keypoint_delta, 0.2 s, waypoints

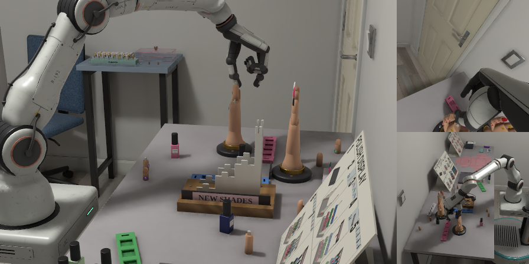R 150 421 1671, -2 100 1, 96 1 27, 22, tips 20 36 175, 22 98 178, 9 62 105, -14 57 93, -30 56 84. Base. Camera 627, 0 33 94, 100 1 0

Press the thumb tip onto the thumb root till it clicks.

R498490500499501499509499501t502494502i500500501m500499499r500500500l500500500 B500500500
